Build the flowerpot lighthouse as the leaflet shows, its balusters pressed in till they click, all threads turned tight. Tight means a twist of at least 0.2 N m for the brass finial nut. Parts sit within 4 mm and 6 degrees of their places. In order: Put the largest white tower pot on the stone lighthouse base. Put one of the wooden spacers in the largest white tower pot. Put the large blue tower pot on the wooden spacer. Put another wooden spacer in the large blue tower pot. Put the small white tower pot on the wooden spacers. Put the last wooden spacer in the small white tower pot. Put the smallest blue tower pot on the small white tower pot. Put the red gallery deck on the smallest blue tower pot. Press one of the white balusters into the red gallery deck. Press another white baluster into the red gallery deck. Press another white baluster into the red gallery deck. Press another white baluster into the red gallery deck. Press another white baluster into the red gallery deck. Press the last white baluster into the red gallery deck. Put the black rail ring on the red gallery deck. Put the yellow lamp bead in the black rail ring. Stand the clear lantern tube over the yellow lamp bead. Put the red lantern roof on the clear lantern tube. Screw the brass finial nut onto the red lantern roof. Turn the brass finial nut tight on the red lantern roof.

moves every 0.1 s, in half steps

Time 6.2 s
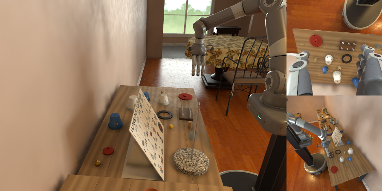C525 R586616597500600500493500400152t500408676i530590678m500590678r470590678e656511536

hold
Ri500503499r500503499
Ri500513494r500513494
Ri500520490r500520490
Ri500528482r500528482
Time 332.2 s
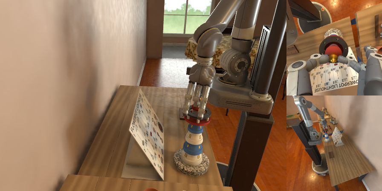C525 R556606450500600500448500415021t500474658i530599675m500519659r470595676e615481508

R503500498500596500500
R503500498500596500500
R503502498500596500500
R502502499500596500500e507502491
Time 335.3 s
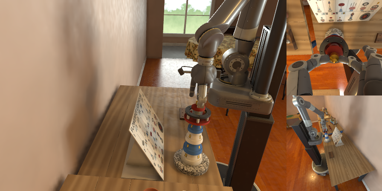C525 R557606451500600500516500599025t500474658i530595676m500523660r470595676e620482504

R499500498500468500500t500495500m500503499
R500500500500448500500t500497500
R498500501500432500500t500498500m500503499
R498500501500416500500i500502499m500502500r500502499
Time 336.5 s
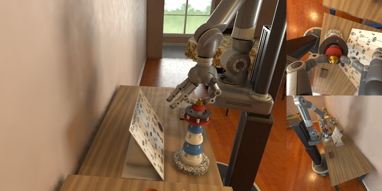C525 R556606450500600500402500479033t500470658i530622660m500527660r470623658e616482507

R500500500500404500500
R500500500500402500500i500505496
R502500499500402500500
R502500499500402500500i500504496
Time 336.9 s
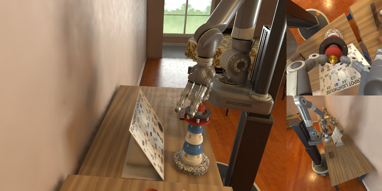C525 R556606450500600500443500418033t500470658i530625657m500527660r470625657e615481508

R502500499500402500500i500501499
R500500500500404500500
R501500502500404500500
R501500502500404500500
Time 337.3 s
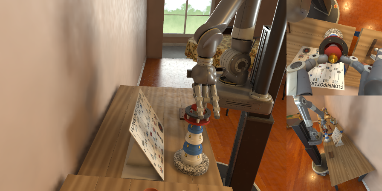C525 R556606450500600500514500401033t500470658i530625656m500527660r470625657e614481508

R503500501500404500500
R500500500500408500500
R500500500500426500500
R501500502500448500500
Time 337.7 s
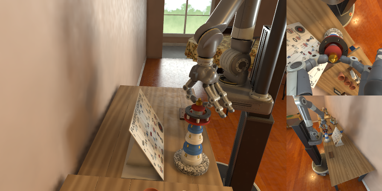C525 R556606450501600500569499428033t500470658i530625656m500527660r470625657e614481508

R501500502500474500500
hold
R500500500501500502500
hold
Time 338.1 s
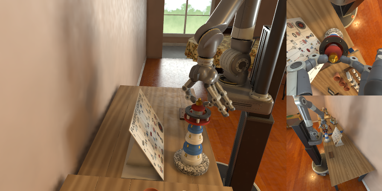C525 R557606450500600500575500433033t500470658i530625656m500527660r470625657e614481508

R500500500500500500500
hold
hold
Rt500505500m500495500
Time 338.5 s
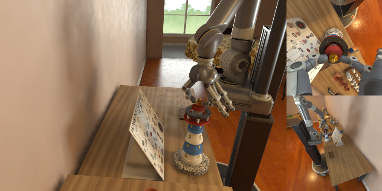C525 R556606450500600500575500433033t500470658i530625656m500527660r470625657e614481508

R502498499
Rm500495500
R502500499500502500500t500499500m500495500
Rm500495500
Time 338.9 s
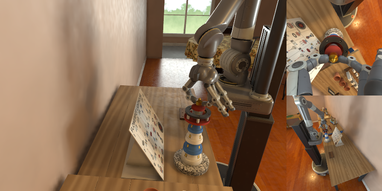C525 R557606450500600500574500433025t500473658i530625656m500521660r470625657e614481508

R502500499500504500500m500495500
R500500500500516500500m500498500
R498500501500532500500t500503499i500498502m500498499r500499501
R498500501500552500500t500506498i500494505m500495497r500496503
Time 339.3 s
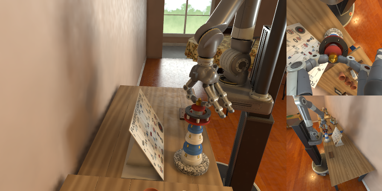C525 R556606450500600500561500420024t500472658i530625657m500519660r470624657e614481508

R500500500500570500500t500507497i500493506m500492495r500492507
R500500500500584500500i500493506r500492507
R500500500500592500500t500507498i500492506m500492497r500492506
R500500500500594500500i500492506m500492497r500492506
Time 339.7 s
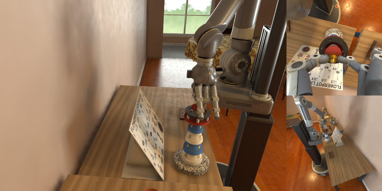C525 R556606450500600500500500400021t500474658i530615665m500518659r470614666e614481508

R500498500500594500500i500492506r500492506
R502500499500596500500t500506498i500492505r500492505
R502500499500596500500i500492505r500494504
R502500499500596500500i500495503r500498501
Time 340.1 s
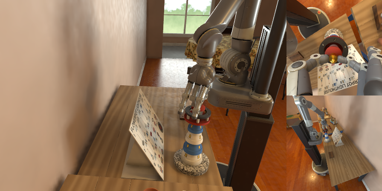C525 R556606451500600500433500426021t500474658i530606671m500518660r470606671e614481508

R502500499500596500500i500494503r500497502
R502500499501594502500
R502500499501594502500
R502500499500596500500i500495502m500491496r500499500
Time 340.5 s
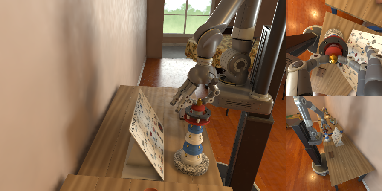C525 R556606451500600500401500490021t500474658i530600674m500518660r470604673e615481507

R502500499500596500500
R502500499500596500500i500495502
R503500498500594500500r500497501e511500491
R503500498500596500500r500495502
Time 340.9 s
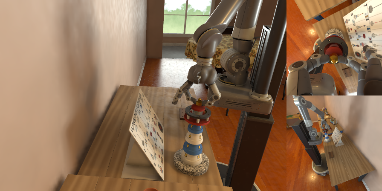C525 R556606451500600500420500559021t500475658i530596676m500519660r470602673e616482506

R502500499501598502500
R502500496500598500500r500495502
R502500496500598500500
R502500496500598500500
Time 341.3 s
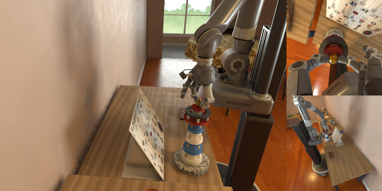C525 R556606451500600500482500598021t500475658i530595676m500519660r470596675e617482505

R502500496500588500500
R501500497500560500500
R501500497500528500500
hold
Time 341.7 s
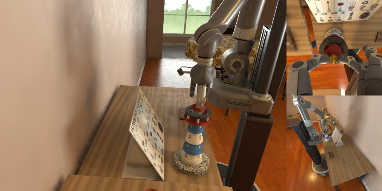C525 R556606451500600500520500598021t500475658i530595676m500519660r470596676e618482504

hold
R500500500500500500500
hold
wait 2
R501500497t500504498m500491496r500499501
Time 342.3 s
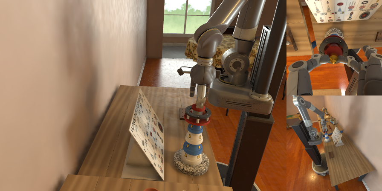C525 R556606451500600500520500598021t500475658i530595676m500519660r470596676e619482504

R500500496501498502500t500502499m500496498r500499500
Rt500499500m500499500r500500499
R501498497500496500500t500498500m500501500r500501500
R501500497500484500500t500496500m500502500r500501500
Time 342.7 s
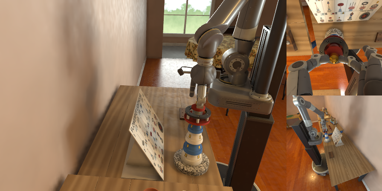C525 R556606451500600500519500598024t500474658i530595676m500521661r470595675e619482504

R499500498500468500500t500495500m500503499
R499500498500448500500i500511494m500506499r500510495
R499500498500432500500t500498500i500517491r500517490
R500500500500416500500i500517490m500504500r500517490
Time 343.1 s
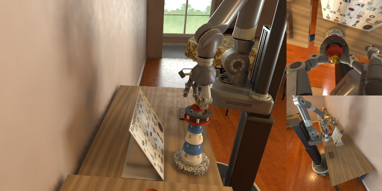C525 R556606451500600500482500598033t500470658i530604672m500527660r470604672e617482505

R500500500500406500500i500516490m500501500r500516489
R500500500500402500500t500501500i500514490r500513491
R500500500500404500500i500510492m500499500r500510492
R500500500500404500500i500505495r500506495
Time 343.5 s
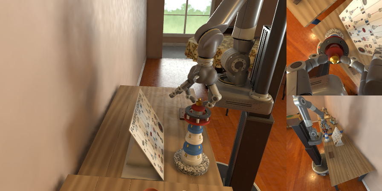C525 R556606451500600500420500561034t500471657i530622660m500528660r470622660e616482506

R500500500500404500500i500503497
R499498498500406500500i500503497
R499498498500406500500i500503497
R502500499500404500500i500503497
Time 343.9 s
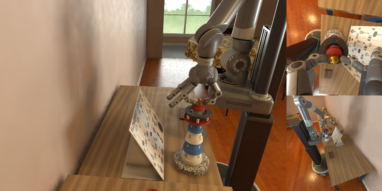C525 R556606450500600500400500492033t500471658i530620661m500527660r470624657e615481507

R502500499500404500500i500503497
R500500500500406500500i500503497
R500500500500406500500i500503497
R500500500500404500500i500503497
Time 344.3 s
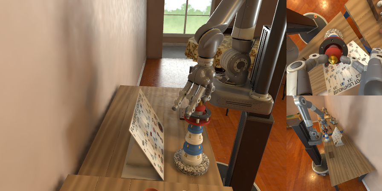C525 R556606450500600500432499427033t500471658i530617663m500527660r470624657e615481507

R502500499500404500500i500503497
R502500499500406500500i500504496
R501500502500404500500
R500500500500404500500i500506495
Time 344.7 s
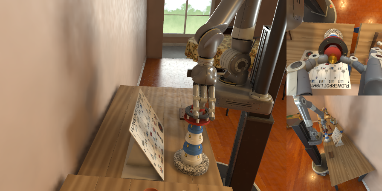C525 R557606450500600499499499400033t500471658i530615665m500527660r470624657e615481508

R502500499500406500500
R500500500501406502500
R501500502501404502500i500505496
R501498502502404499500i500505496
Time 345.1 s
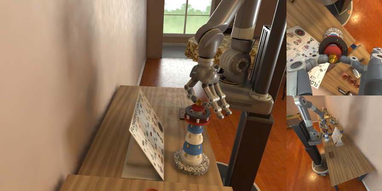C525 R557606450500600499566500425033t500471658i530618663m500527660r470624657e614481508

R500498500502406499500i500505496
R500500500500406500500i500505496
R501500502500404500500
R501500502500406500500
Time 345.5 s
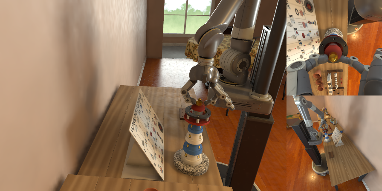C525 R557606450500600500599500489033t500471658i530623658m500527660r470624657e614481509

R501500502500424500500
R501500502500446500500i500502498
R500500500500470500500
hold
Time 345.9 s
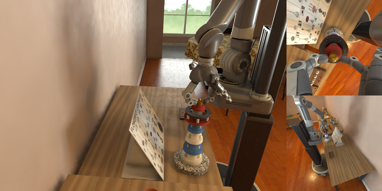C525 R557606450500600500595500532033t500471658i530623659m500527660r470624657e614481509

hold
Ri500503497
hold
R499500503
hold
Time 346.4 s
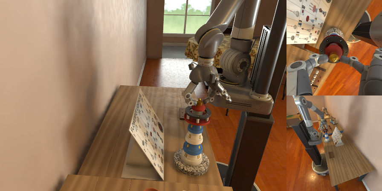C525 R557606450500600500595500532033t500471658i530623659m500527660r470624657e614481509

hold
R501500502
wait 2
Rt500504500i500502498m500496500
Rt500505500m500495500
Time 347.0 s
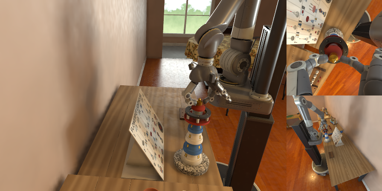C525 R557606451500600500595500532033t500471658i530622659m500527660r470624657e614481509

hold
Rt500499500m500495500
Rm500495500
Rm500495500
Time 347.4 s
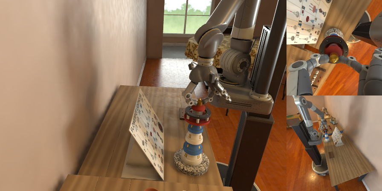C525 R557606451500600500595500532025t500473658i530621660m500521660r470624657e614481509

Rt500503499m500496498
Rt500510495i500499500m500486492r500495504
Rt500517492i500496503m500477485r500493506
Rt500517491i500493505m500475484r500493506
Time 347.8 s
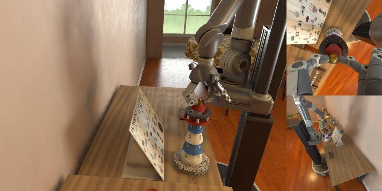C525 R557606451500600500595500532020t500475657i530617663m500518659r470621660e614481509

Rt500518491i500494504m500474484r500492506
Rt500517492i500496503r500492506
Rr500492506
R500498500i500501499m500473484r500492505
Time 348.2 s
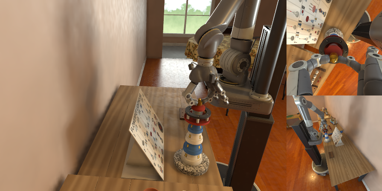C525 R557606451500600500595499532019t500476657i530608671m500519659r470612667e614481509

Rr500492505
R500498500500502500500
R500502500500512500500t500517491r500493504
R500506500500522500500
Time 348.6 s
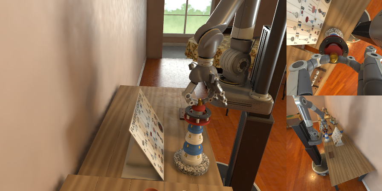C525 R557606451501600500596499529019t500476657i530603673m500519659r470604672e613481509

R500508500500536500500
R500510500501548502500i500505497r500497501
R502510499501558502500
R502508499500564500500m500473485r500497501
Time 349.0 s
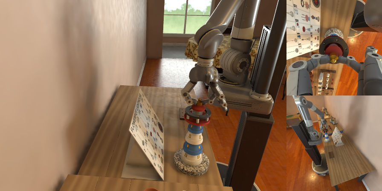C525 R557607451500600500600500495019t500476657i530606672m500519659r470598675e613481508

R502508499500566500500r500496501
R502510499500566500500
R502510499500566500500
R503510501501568502500
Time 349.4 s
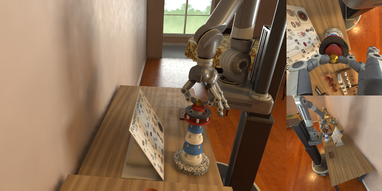C525 R556607450501600500585499448019t500476657i530608670m500519659r470594676e613481508

R503510501501568502500
R503510501500568500500
R502510499500568500500
R503510498502568499500
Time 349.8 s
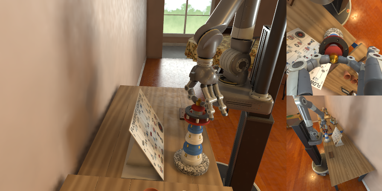C525 R556607450500600499549499413020t500476657i530608670m500519659r470594676e613481508

R504510500502568499500
R504510500502566499500
R503510498500566500500
R503510498500566500500
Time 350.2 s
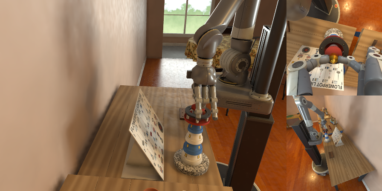C525 R556607450500600499501499400020t500476657i530608670m500519659r470594676e613481508

R503510498502562499500
R503508498502560499500
R503508498500558500500
R503510498502554499500
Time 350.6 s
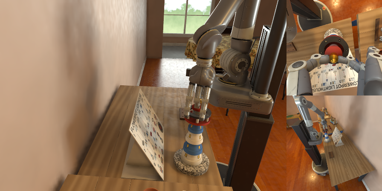C525 R556607451500600499458499409018t500476656i530608670m500518658r470594676e613481508

R506508499502550499500
R503508498501548502500
R498508497501546502500
R498510497502544499500
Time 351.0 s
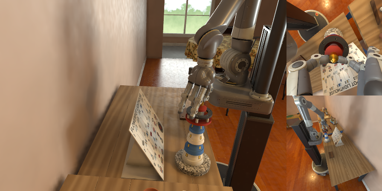C525 R557607451500600499429499430018t500476656i530608670m500518658r470594676e614481508

R497510495502542499500
R497510495501538502500
R500510496501536502500
R500510496500536500500t500516493m500476486
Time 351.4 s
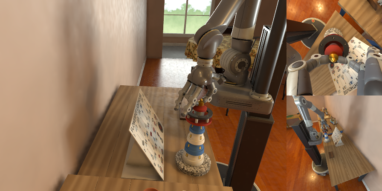C525 R557607451500600499412500452018t500476656i530608670m500517658r470594676e614481508

R497508495502534499500
R497510495502534499500
R498510497501532502500t500514494m500478488r500502500
R499510498501524502500t500513495i500501499m500480489r500503499
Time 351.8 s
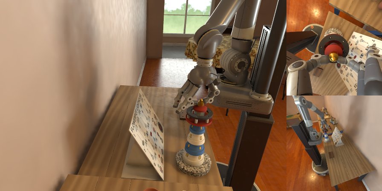C525 R557607451500600499403500475016t500477655i530608670m500516657r470595676e614481508

hold
hold
hold
R495502496503494501500t500510496m500484492r500501500
